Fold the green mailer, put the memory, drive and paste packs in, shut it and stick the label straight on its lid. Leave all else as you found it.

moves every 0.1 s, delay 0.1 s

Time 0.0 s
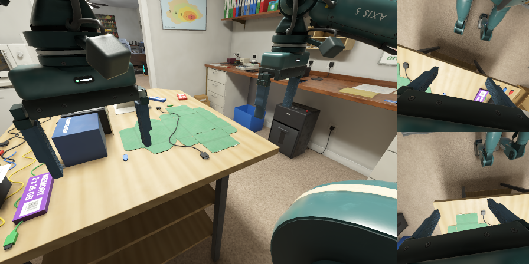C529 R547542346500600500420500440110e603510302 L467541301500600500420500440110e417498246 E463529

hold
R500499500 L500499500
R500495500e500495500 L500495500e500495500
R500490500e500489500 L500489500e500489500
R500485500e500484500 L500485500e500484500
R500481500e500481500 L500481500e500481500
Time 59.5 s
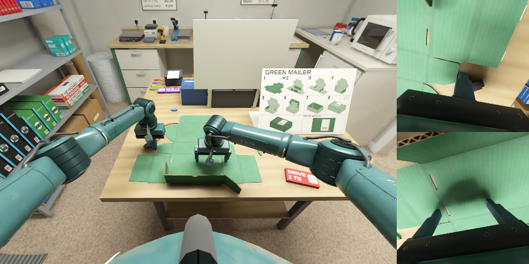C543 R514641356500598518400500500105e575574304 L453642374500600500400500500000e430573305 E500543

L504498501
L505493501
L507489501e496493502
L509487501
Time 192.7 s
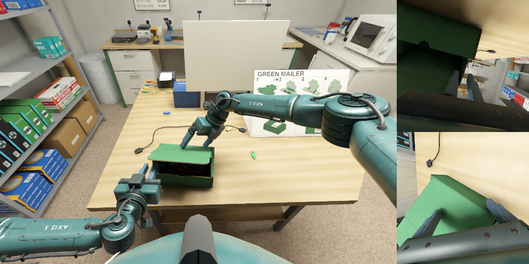C543 R496622357450586489572549549106e572551310 L463615331505527596400503505020e388583268 E500543

L504504489483500501500
L510508477467500503500
L516504476462501503500e513502517
L520499481463501503540e525514518
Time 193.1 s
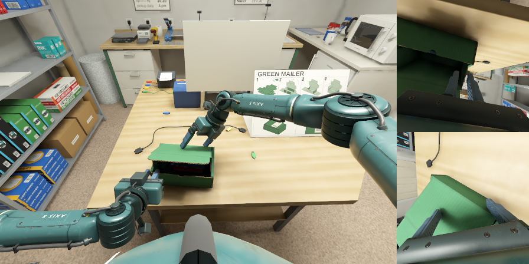C543 R496622357450586489572549549106e572551311 L465617325504556583400502504020e388582270 E500543

L523495484463501503540e534514526
L523493486462501503540
L522489488461501503540e538492541
L521485490460501503538e533476544
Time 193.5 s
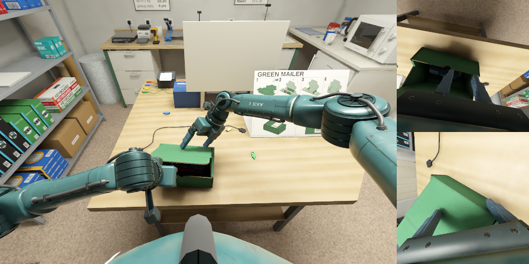C543 R496623357450586489573549549106e572551311 L475614318502592540400500505047e401586281 E500543

L520481493460501503500e527462543
L519478495461501503500e526456538
L518477498471500502500e523457530
L518478502485500501500e518464521
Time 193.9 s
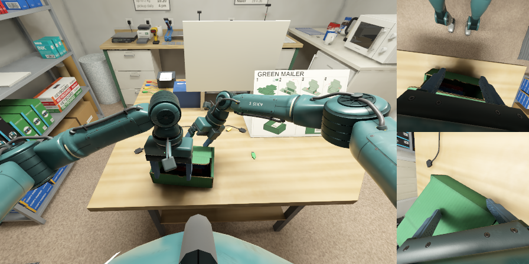C543 R496622357450586489572549549106e572551310 L485604315498598480400499507081e417567302 E500543

L513486507495500500500e512473513
R501501500500500500500 L506497512e505480507
R501501501499501501500 L501509509501500499500e497487502
R501500502498502502500 L499520502503500499500e493494499
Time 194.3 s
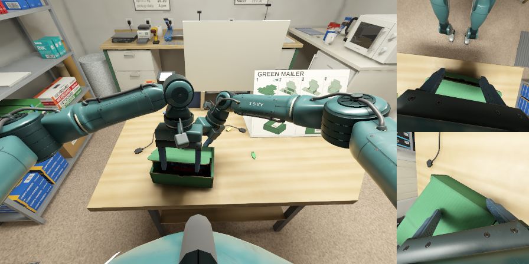C543 R496622357449585489572550548106e572551310 L489601318498597476400500507080e420559306 E500543

R500500500498501502500 L499528501507499500500e492501497
L499532506509498500500e493507496
R499501496498501501500 L499530512510497500500
R499501495497501501500 L500526517511497500500
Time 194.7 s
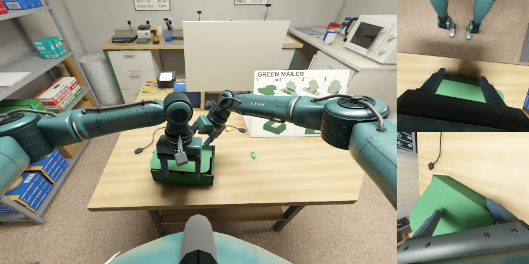C543 R497622358447584489572551547106e573552310 L488613319499599486400500508081e417560305 E500543

R499501496497501501500 L501521519510498500500
L501517521509499500500e502509498
L501513521509499500500e502510498
L501510521508498499500
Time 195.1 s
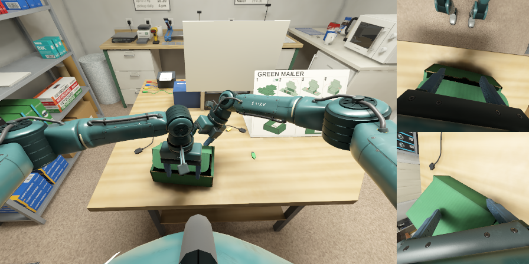C543 R497622358446583489571553546106e573552310 L489621326499600497400500508081e418562305 E500543

L501507520507499499500
L500504518507499499500
R500504497501499497500 L500505512506499499500
R500505496503497495500 L499509505505499500500
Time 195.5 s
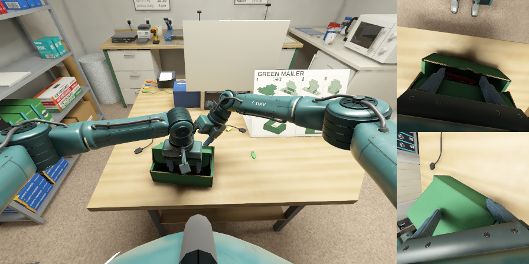C543 R496621358446583488572553546106e573552310 L489623333500600506400500507081e419564304 E500543

R500506496503497493500 L499511502506499500500
R500506497503497493500 L500510502507499499500
R500505497503498494500 L500501501508499499500
R501505497503499495500 L499490500509499499500
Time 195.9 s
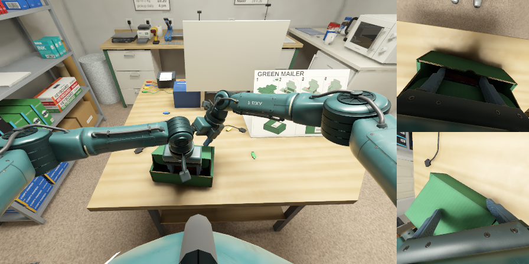C543 R496622357454588491574544551106e571549311 L489627334501599517400500507080e418566303 E500543

R501506497503499494500 L500485498507500499500
R501507497504498493500 L500486495505500499500
R501508497504498493500 L499490492
R501509497505499492500 L499494491502499500500
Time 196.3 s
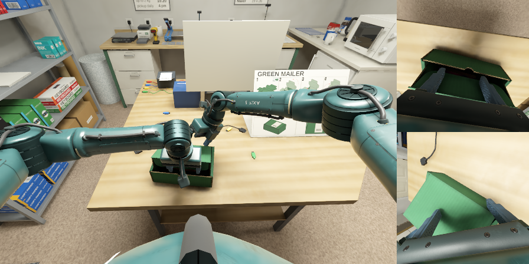C543 R496623357460592494575536555106e570547311 L489622331502597524400500507080e415565303 E500543

R501508498504499493500 L499498489502499500500
R501506498503500495500 L499499488
R501506499503500495500 L499496484e496497499
R501505499503500495500 L498491478
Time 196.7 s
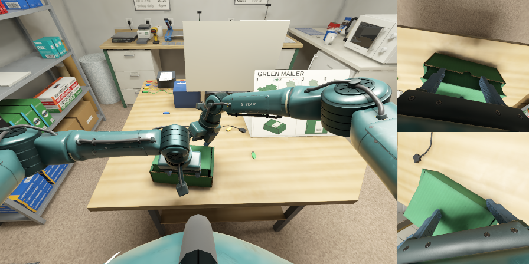C543 R496625356467594499577527558106e568544312 L489621325501597526400500507081e414564302 E500543

R502505499504501494500 L488481481499500500500
R502506499505501492500 L474470489498500500500
R502507500506501491500 L462470497498500500500
R502506500506502491500 L455477503497500500500
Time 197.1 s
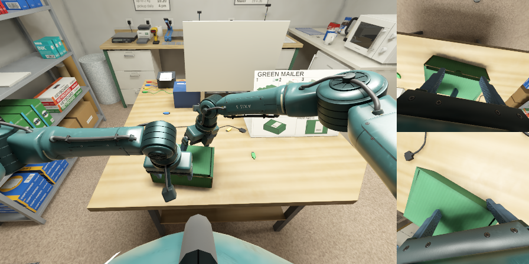C543 R497627355475597505579517559106e566542312 L481611320502597525400500507081e408561300 E500543

R501505501504502494500 L451485506497500501500
R501503501 L449490508497500501500
R500499502498496502500 L449493509e464486467
R497492504495490506500 L449494510498500500500e468486466
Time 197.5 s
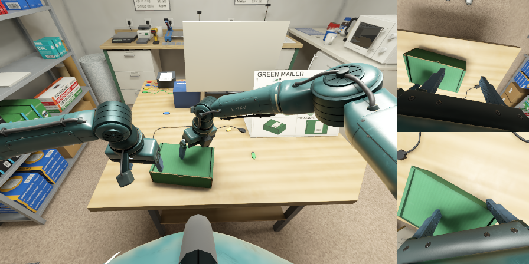C543 R497627355480598509580511559106e563539312 L459605322501598521400500507081e390555289 E500543

R503475503495491507500 L449494510497500500500
R513459498 L450494509
R526460489500496499500 L465496505499500501500
R538473479501491496500 L486499502499500501500
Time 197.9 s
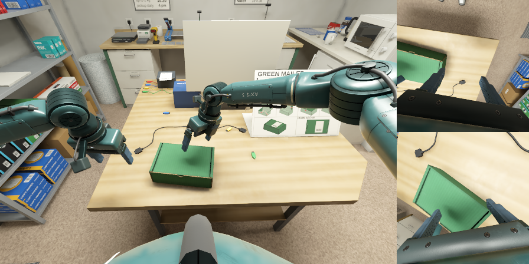C543 R502613354474597501572519567106e573534311 L437602326501598518400500507081e377549272 E500543

R547484474502485494500e540475486 L498500501
R550488473502481491500e536476484
R550489472502478490500e533480483
R550490472502477490500
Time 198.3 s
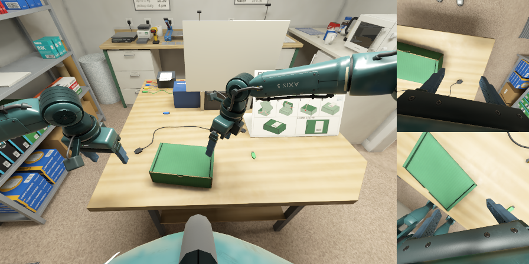C543 R523607342486599499553509585106e589524304 L436602326501598517400500507081e376549271 E500543

R550491472502477489500
R550491473502477489500
R535493481501483492500
R515497492
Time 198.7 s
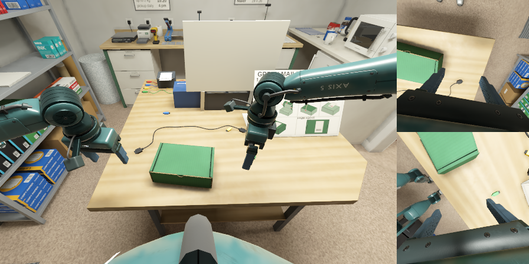C543 R542603332499600500525500597106e602519295 L436602326501598517400500507081e376549272 E500543

hold
hold
hold
hold
hold
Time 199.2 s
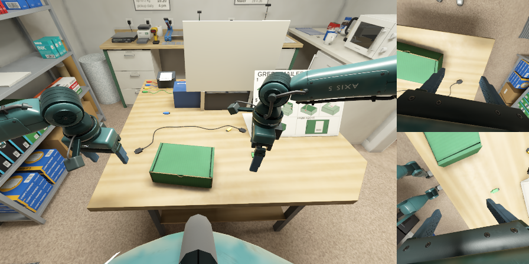C543 R543603332501600499524501597106e602519295 L436602326501598517400500507081e376549271 E500543

R501501501
hold
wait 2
B500500502
B503502512
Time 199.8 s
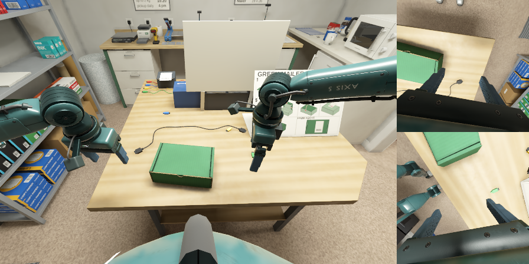C543 R543603332501600499524501597106e602520295 L436602326501598517400500507081e376549271 E500543

B507506528
B511509544
B514511556
B516513563
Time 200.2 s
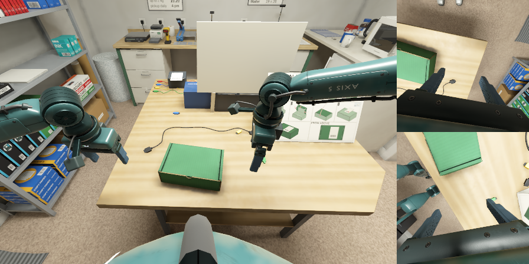C543 R543603332500600499524501597106e602520295 L436602326501598517400499507081e376549272 E500543

B516513565
B514512561
B512510553
B510508540
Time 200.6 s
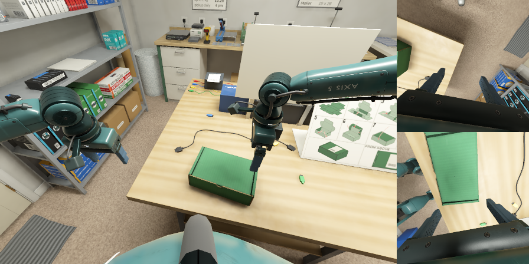C543 R543603332501600499524501597106e601519297 L436602326501598517400500507081e375549269 E500543

B506505523
hold
hold
hold
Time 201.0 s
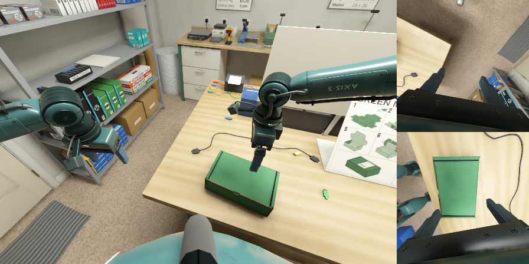C543 R544603332501600499524501597106e603519295 L436602326501598517400500507081e377549271 E500543

hold
hold
hold
hold
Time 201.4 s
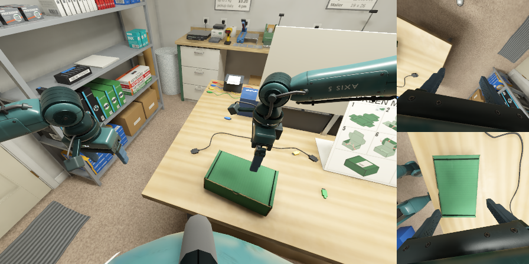C543 R543603332501600499524501597106e602520295 L436602326501598517400500507081e376549271 E500543

R522504510499504497460 L520505516500513498466
R544507520499507494460 L540510532500526497500
R553509525499508493460 L548512538501531496500
R553509524499509493460e512515495 L548511537502531496500
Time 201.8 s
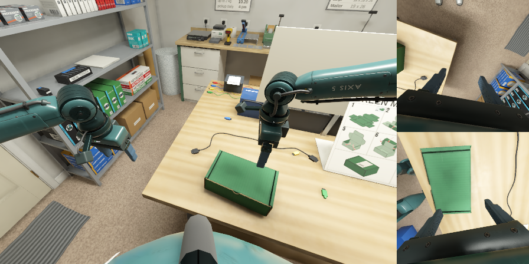C543 R553604336505600498529500596093e605521294 L445604333506598516403502526071e382551279 E500543

R552508523499509493462 L546510536503531495500
R552508523499508492500 L547511537504531495500
R552508524500508492500e503514501 L547512537506530495500
R551509523500509492500e502516502 L547514536507530495500e540508525
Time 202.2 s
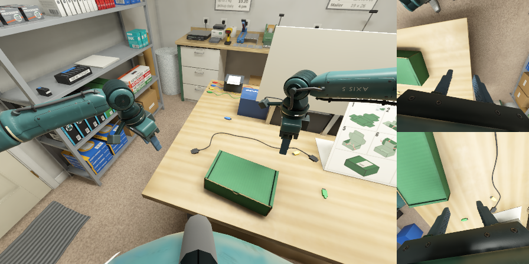C543 R579608348517598495542498591053e609528292 L468610351522597513430506571047e401557297 E500543

R552510522500509492500e497512505 L546518534508530494500
R551512523501508492500 L543524531508528495500
R549517521501508492500 L534537522506518496500
R546524517501507493500 L525545513503508498500
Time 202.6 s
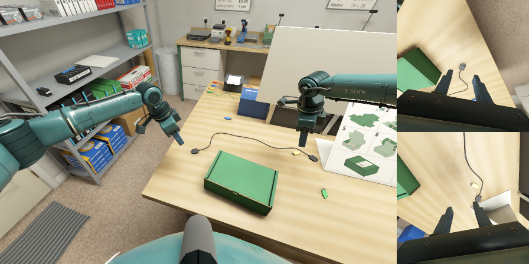C543 R598612357526596492552493585046e608533294 L485618364533594511462502593047e415561304 E500543

R535536509501504495500 L513531505
R523543501 L504511501
R510529498
R502510499 L499500500501500500500
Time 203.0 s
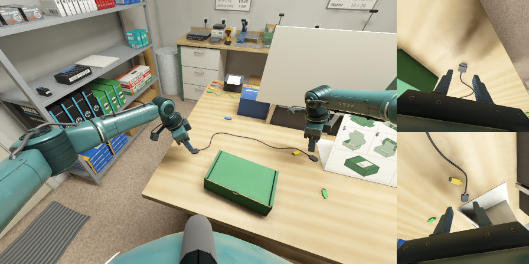C543 R614627361532594491558489581046e604543298 L491630368535593511469501595047e425568305 E500543

hold
L500500500
hold
hold
hold
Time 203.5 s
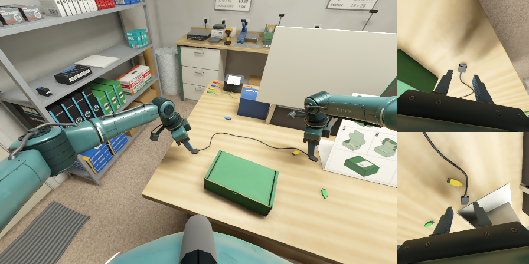C543 R615629361532594491557488581046e604545298 L491630368535593512469500595047e424568305 E500543

hold
L501500500
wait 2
L500500501
hold
R501503500 L501502500
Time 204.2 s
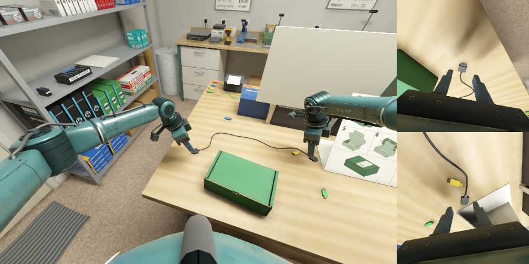C543 R615629361532594491557488581046e604545298 L492630368535593512469500595047e425568305 E500543

R505513500 L505512501
R509524499 L509523503
R510525499 L510524503
R507519499 L508518503
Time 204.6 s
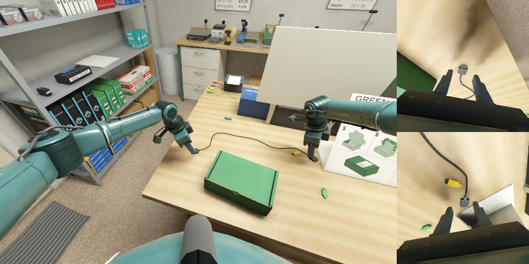C543 R617635360532594491557488581046e603549298 L494635368536593511469500595047e428570305 E500543

R504512499 L505512502
R502508499 L502507501
L501503500
R500501500 L500501500
